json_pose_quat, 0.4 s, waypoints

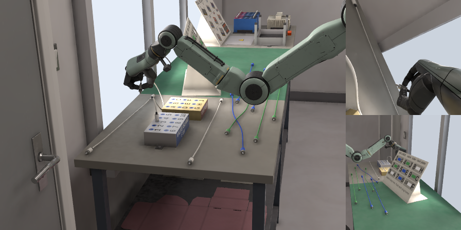R 832 -90 108, 10 -45 -89, 98 20 1, 0, tips 23 43 128, 24 68 131, 8 54 76, -13 52 67. Base. Camera 274 1637 673, 23 -91 -35, -97 -23 -4
{"arm": {"position": [0.832, -0.090, 0.108], "rotation": [0.187, 0.614, 0.752, -0.149], "gripper": 0.000, "thumb": [0.023, 0.043, 0.128], "index": [0.024, 0.068, 0.131], "middle": [0.008, 0.054, 0.076], "ring": [-0.013, 0.052, 0.067]}, "base": [0.000, 0.000, 0.000]}

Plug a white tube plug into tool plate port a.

{"arm": {"position": [0.816, -0.078, 0.119], "rotation": [0.301, 0.412, 0.848, -0.145], "thumb": [0.026, 0.059, 0.120], "index": [0.028, 0.051, 0.121], "ring": [-0.013, 0.051, 0.068]}}
